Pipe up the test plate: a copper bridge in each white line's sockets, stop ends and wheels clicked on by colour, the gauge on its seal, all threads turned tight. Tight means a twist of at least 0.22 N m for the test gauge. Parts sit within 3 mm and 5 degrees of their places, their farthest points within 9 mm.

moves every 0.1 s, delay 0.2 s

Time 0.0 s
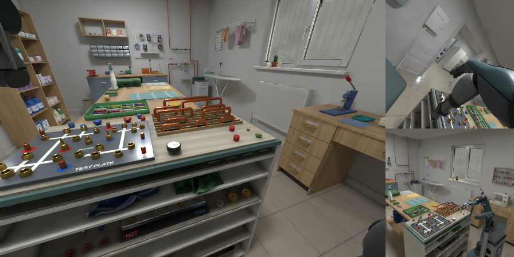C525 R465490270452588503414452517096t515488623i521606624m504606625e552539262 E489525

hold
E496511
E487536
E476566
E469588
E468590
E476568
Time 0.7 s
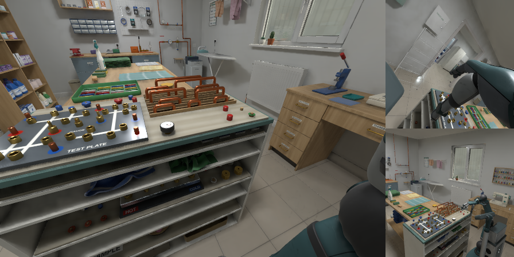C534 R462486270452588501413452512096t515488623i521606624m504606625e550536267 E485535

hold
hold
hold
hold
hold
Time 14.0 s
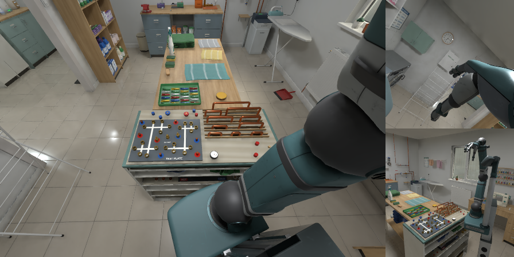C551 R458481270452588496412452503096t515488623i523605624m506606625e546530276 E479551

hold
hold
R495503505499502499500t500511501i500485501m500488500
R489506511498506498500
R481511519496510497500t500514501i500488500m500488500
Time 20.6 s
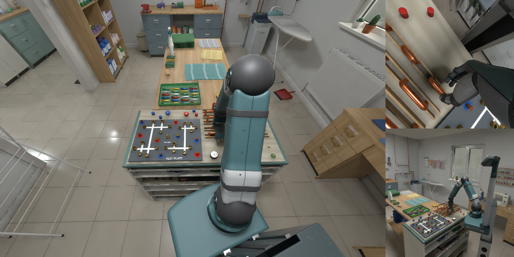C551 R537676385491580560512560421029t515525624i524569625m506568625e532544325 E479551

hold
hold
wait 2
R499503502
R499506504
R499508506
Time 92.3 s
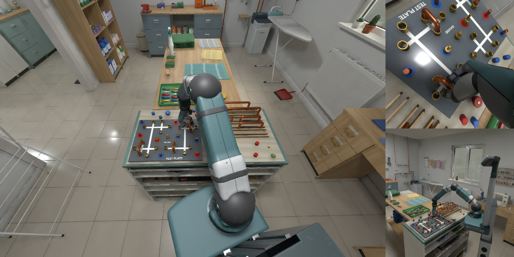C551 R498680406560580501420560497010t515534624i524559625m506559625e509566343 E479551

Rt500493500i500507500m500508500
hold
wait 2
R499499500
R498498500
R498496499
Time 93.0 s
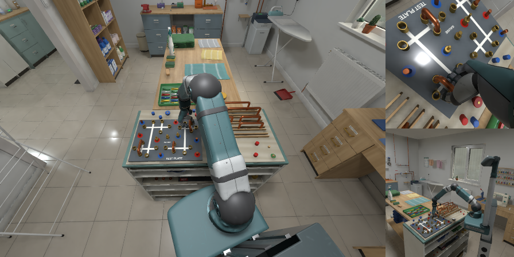C551 R498680406560580501420560497024t515528624i524566625m506567625e509566343 E479551

R497494499500499500500
R496493500
R495493500500499500500
R496493500
R497494500
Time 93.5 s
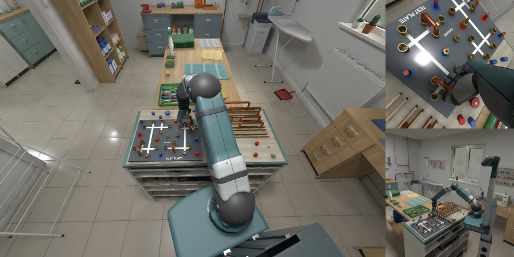C551 R496677406560580502420560497024t515527624i524566625m506567625e508564342 E479551

R500497500
R503499500
R505500500
R505499500500501500500
R504499500
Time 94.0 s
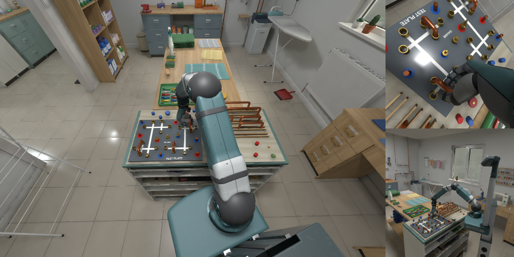C551 R496675406560580502420560496024t515527624i524566625m506567625e508563341 E479551

R504500500500501500500
hold
hold
R499499500m500499500
R498499500
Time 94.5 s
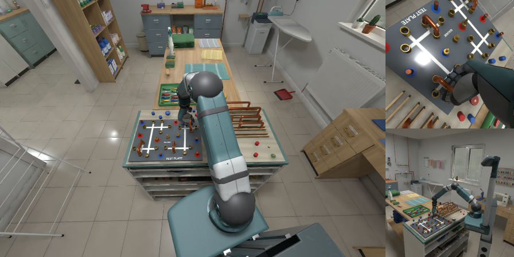C551 R498675405560580501420560497025t515527624i524567625m506567625e509563341 E479551

hold
R499500500
hold
hold
R501502500t500505500i500496500m500495500
R501503500500501500500
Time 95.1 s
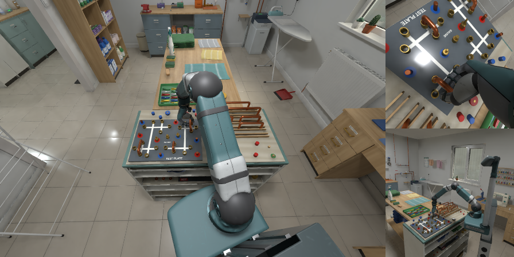C551 R497675406560580501420560497024t515527624i524567625m506567625e509563341 E479551

R501503500500502500500i500496500m500495500
R501502500500502500500t501500500i500499500m500499500
Rt501509498i499496499m500495498
Rt502520492i498490496m499490495
Rt503529486i498485494m499485492
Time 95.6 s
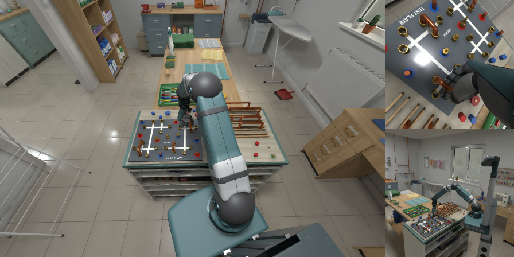C551 R497676405560580500420560499016t515532624i524563625m506563626e509564341 E479551

Rt503522490i499489496m499488494
R500499500t503522490i498488496m500487494
Rt502511495i499493498m500495498
Ri499492497m500494498
Rt501508497i499493498m500495499
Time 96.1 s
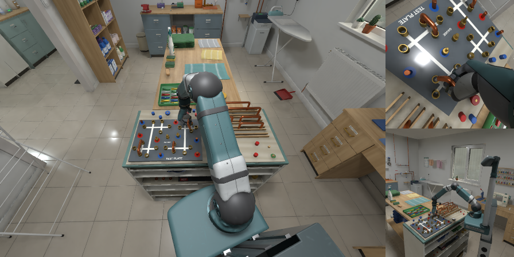C551 R497676406560580500420560499000t516549618i523556623m506553621e509564342 E479551

Rt501504499i499495499m500497500
Rt500500501i499497500m500499500
Rt500498502i500498500m500500501
Rt500496502i500499500m500501501
Rt499496502
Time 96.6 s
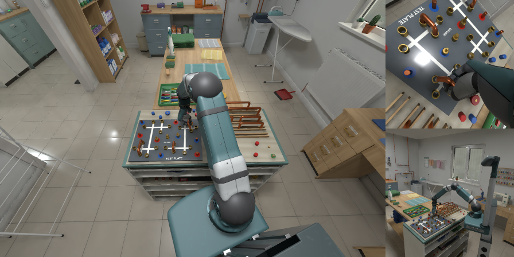C551 R497676406560580500420560499000t516547620i523556624m506553623e509564342 E479551

Rt499495502m500501501
Rt499490503i501504501m500506502
Ri501505501
R500499500
R501498500i500501500m500501500
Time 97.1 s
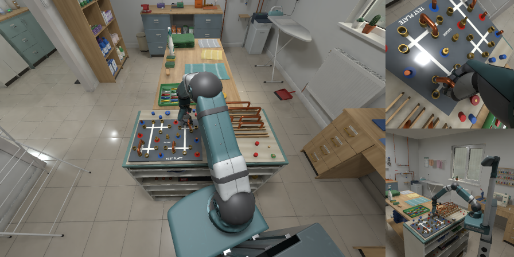C551 R497676406560580500420560499001t515540623i523556625m506556625e509564342 E479551

R501498500
R502497500501501500500
R503495500
R504494500500501500500
R503494500
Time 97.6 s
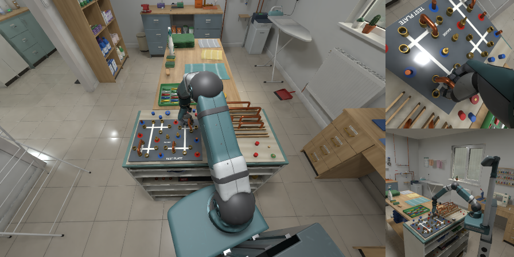C551 R498675406560580500420560500011t515535625i524560625m506560626e509563341 E479551

R503493500
R502492500i500499500
R502492499m500499499
R501492499500501500500
R501494500m500499499
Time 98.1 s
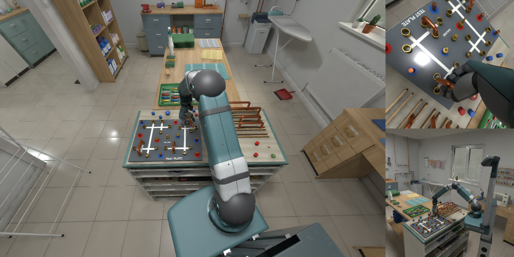C551 R499672406560580500420560501011t515534625i524560625m506560626e511561340 E479551

R500495500m500499499
hold
R500498500
Rm500500501
hold
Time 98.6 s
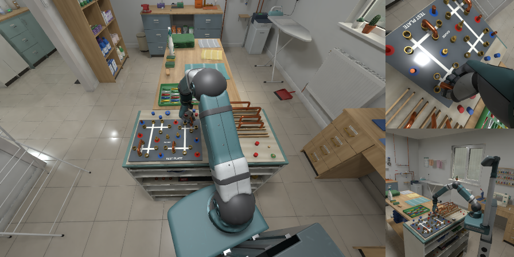C551 R500669405560580499420560501010t515534625i524559625m506559624e511560339 E479551

hold
hold
hold
hold
hold
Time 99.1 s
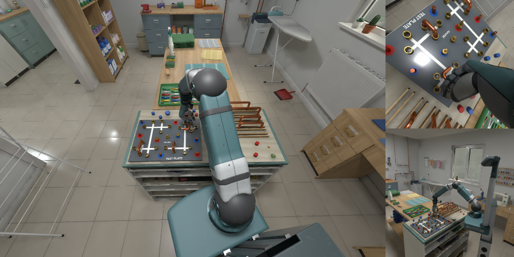C551 R500669406560580499420560501010t515534625i524559625m506559626e511560339 E479551

hold
hold
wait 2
R500496500
R500490500
R500480500
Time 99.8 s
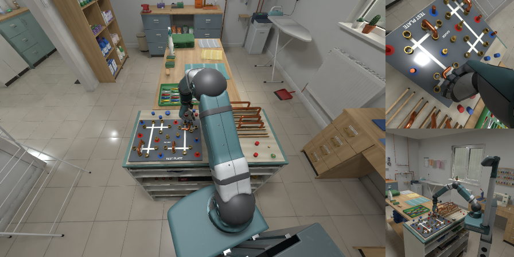C551 R500669406560580499420560501010t515534625i524559625m506559626e511560339 E479551

R500472499
R500468500
R500469500
R500476500
R500485500
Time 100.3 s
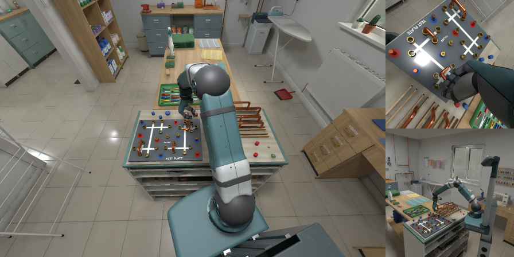C551 R500658406560580499420560501010t515534625i524559625m506559626e512555335 E479551

R500494500
hold
hold
hold
hold
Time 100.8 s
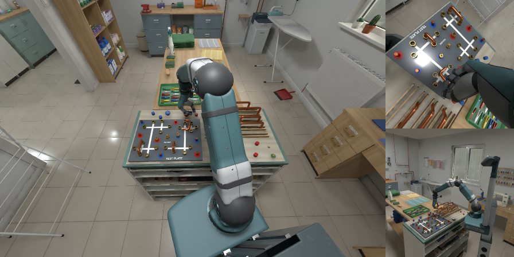C551 R500650405560580499420560501010t515534625i524559625m506559626e513552332 E479551

hold
R501501500
hold
R500500500
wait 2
B500500504
B500500512
B500500521
B500500530
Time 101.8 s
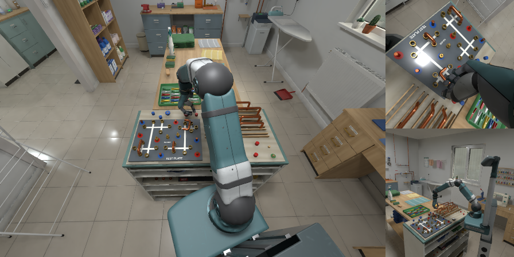C551 R500651405560580499420560501010t515534625i524559625m506559626e513552333 E479551

R499500500 B500500538
B500500545
B500500552
R499500499500499500500 B500500558
B500500564
